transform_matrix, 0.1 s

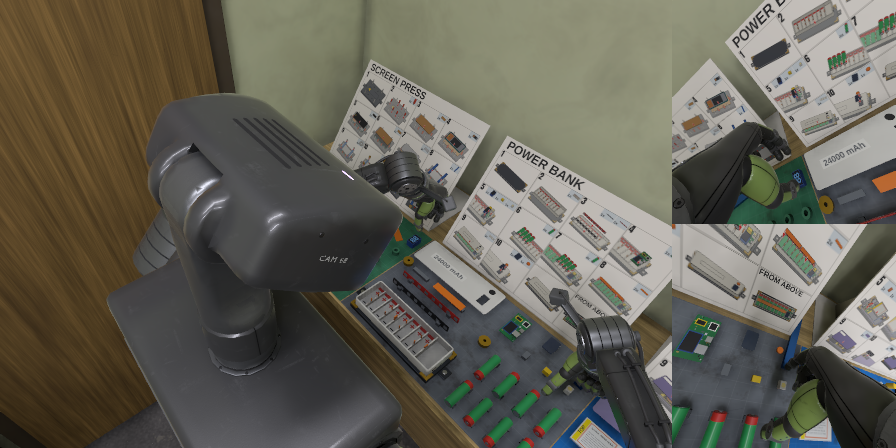R 537 -204 38, -28 9 -95, 91 -30 -30, 59, tips 15 -4 124, 15 97 126, 6 43 75, -10 40 66, -21 39 59. L 584 217 113, 0 0 -100, -100 -9 0, 36, tips 15 -21 124, 24 -72 125, 6 -72 125, -10 -40 66, -21 -39 60. Base. Camera -50 -223 862, 44 54 -72, 78 -62 1
right matrix: 0.313 0.906 -0.284 0.537 0.950 -0.299 0.095 -0.204 0.001 -0.299 -0.954 0.038; gripper: 0.059; thumb: 0.015 -0.004 0.124; index: 0.015 0.097 0.126; middle: 0.006 0.043 0.075; ring: -0.010 0.040 0.066; little: -0.021 0.039 0.059
left matrix: 0.092 -0.996 0.000 0.584 -0.996 -0.092 0.003 0.217 -0.003 0.000 -1.000 0.113; gripper: 0.036; thumb: 0.015 -0.021 0.124; index: 0.024 -0.072 0.125; middle: 0.006 -0.072 0.125; ring: -0.010 -0.040 0.066; little: -0.021 -0.039 0.060
base: 0.000 0.000 0.000

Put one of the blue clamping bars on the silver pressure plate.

right matrix: 0.305 0.906 -0.294 0.523 0.952 -0.290 0.094 -0.206 0.000 -0.308 -0.951 0.039; gripper: 0.058; index: 0.016 0.095 0.125; little: -0.021 0.039 0.058
left matrix: 0.091 -0.996 -0.001 0.585 -0.996 -0.091 0.003 0.217 -0.003 0.000 -1.000 0.113; thumb: 0.015 -0.022 0.124; index: 0.024 -0.072 0.126; middle: 0.006 -0.071 0.125
